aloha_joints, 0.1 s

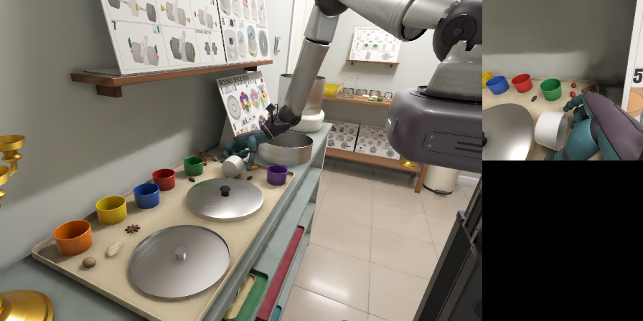R joints 37 75 3 89 -87 -48 77, 545 -104 42, 4 67 -74, 100 -7 0, 56, tips 15 -2 125, 15 95 126, 6 43 74, -10 40 66, -21 39 60. Torso joints 864. Base. Camera 199 620 400, 38 -84 -40, -90 -43 4
[0.642, 1.303, 0.054, 1.553, -1.523, -0.835, 1.337, 0.58, 0.015, -0.002, 0.125, 0.015, 0.095, 0.126, 0.006, 0.043, 0.074, -0.010, 0.040, 0.066, -0.021, 0.039, 0.060, 0.864, 0.000, 0.000, 0.000]

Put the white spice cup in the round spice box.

[0.639, 1.311, 0.060, 1.553, -1.509, -0.828, 1.325, 0.58, 0.015, -0.002, 0.125, 0.015, 0.095, 0.126, 0.006, 0.043, 0.075, -0.010, 0.040, 0.067, -0.021, 0.039, 0.059, 0.864, 0.000, 0.000, 0.000]
